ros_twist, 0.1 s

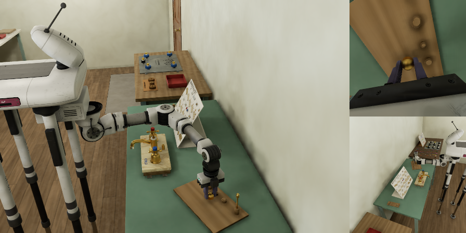R 751 -269 52, 1 0 -100, 97 24 0, 30. Base. Camera 465 -1314 1027, 11 88 -47, 99 -14 -3

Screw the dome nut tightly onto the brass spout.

twist: {linear: {x: -0.088, y: 0.167, z: 0.077}, angular: {x: 0.00, y: -0.02, z: 0.72}}
gripper: {position: 0.019}
cmd_vel: {linear: {x: 0.000, y: 0.000}, angular: {z: 0.00}}
